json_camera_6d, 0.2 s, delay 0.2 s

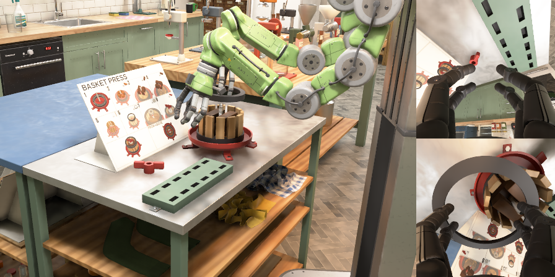R 49 -184 1710, -15 93 33, 15 35 -92, 106, tips 18 -61 147, 18 61 147, -18 60 148, -18 -59 148. L -69 -59 1419, -40 91 15, 43 32 -84, 34, tips 19 25 146, 18 -25 146, -18 -25 147, -18 25 147. Base. Camera 630, 2 -93 -36
{"right": {"position": [0.049, -0.184, 1.710], "rotation": [0.976, 0.089, 0.198, 0.155, 0.354, -0.922], "gripper": 0.106, "thumb": [0.018, -0.061, 0.147], "index": [0.018, 0.061, 0.147], "middle": [-0.018, 0.060, 0.148], "ring": [-0.018, -0.059, 0.148]}, "left": {"position": [-0.069, -0.059, 1.419], "rotation": [0.811, 0.275, 0.517, 0.428, 0.324, -0.844], "gripper": 0.034, "thumb": [0.019, 0.025, 0.146], "index": [0.018, -0.025, 0.146], "middle": [-0.018, -0.025, 0.147], "ring": [-0.018, 0.025, 0.147]}, "base": [0.000, 0.000, 0.000]}

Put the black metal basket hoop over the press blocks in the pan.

{"right": {"position": [0.046, -0.132, 1.650], "rotation": [0.994, 0.105, 0.010, -0.028, 0.357, -0.934], "gripper": 0.126, "thumb": [0.020, -0.077, 0.142], "index": [0.018, 0.084, 0.139], "middle": [-0.018, 0.091, 0.136], "ring": [-0.018, -0.087, 0.138]}, "left": {"position": [-0.069, -0.059, 1.419], "rotation": [0.811, 0.275, 0.517, 0.428, 0.325, -0.843], "gripper": 0.033, "thumb": [0.019, 0.024, 0.146], "index": [0.018, -0.025, 0.146], "middle": [-0.018, -0.025, 0.147], "ring": [-0.018, 0.025, 0.147]}, "base": [0.000, 0.000, 0.000]}
